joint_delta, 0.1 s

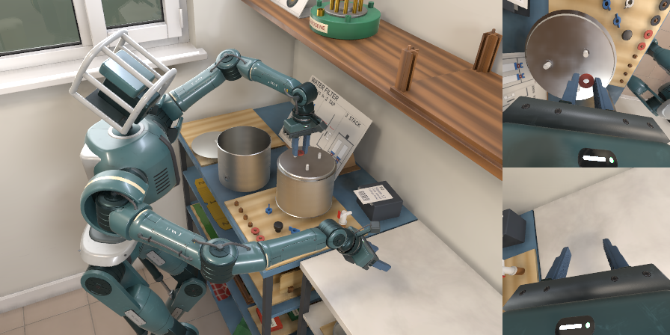R joints 83 28 -86 56 -107 38 15, 755 -182 134, 72 25 -64, 33 -95 0, 60. L joints 122 28 -119 76 -59 87 -22, 534 180 242, -1 0 -100, -88 -48 0, 27. Torso joints 381. Base. Camera 452 -1111 1108, -5 81 -59, 100 6 0

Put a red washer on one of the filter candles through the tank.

R500500500500501500499500 L461474501356488533399490
